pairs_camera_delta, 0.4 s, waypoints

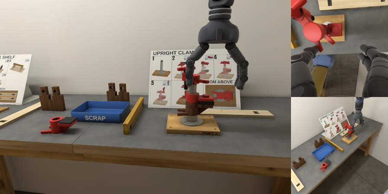R 216 -50 581, 2 96 29, 96 6 -27, 125, tips 0 -75 177, 15 72 178, -15 72 178. Base. Camera 311, -3 -96 -29

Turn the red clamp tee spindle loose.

position x=+63 y=-5 z=+10 rotation rx=+0.2 ry=+14.0 rz=+4.0 grip=-2 thumb thumb_x=+0 thumb_y=+3 thumb_z=+0 index index_x=+0 index_y=+0 index_z=+0 middle middle_x=+0 middle_y=+0 middle_z=+0 | base forward=+0 left=+0 turn_left=+0.1
